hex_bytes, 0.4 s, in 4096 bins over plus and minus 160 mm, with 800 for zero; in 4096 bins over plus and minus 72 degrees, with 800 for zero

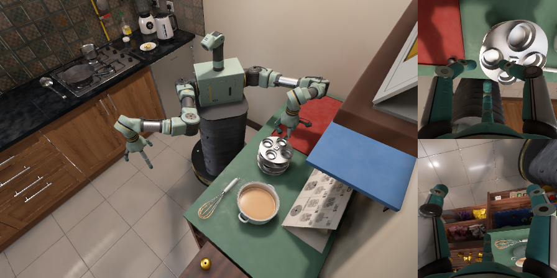R -397 881 624, 0 100 0, 99 0 17, 142, tips 0 -82 147, 71 41 147, -71 41 147. L 344 864 729, 0 100 0, -12 0 -99, 47, tips 0 32 147, 27 -16 146, -27 -16 147. Base. Camera 1069, -5 77 63, 100 6 0

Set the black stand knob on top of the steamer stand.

8008008008008008000008008008008008008008008008007EF5FC8577F680062CAA9800800800800800800800800800800800800
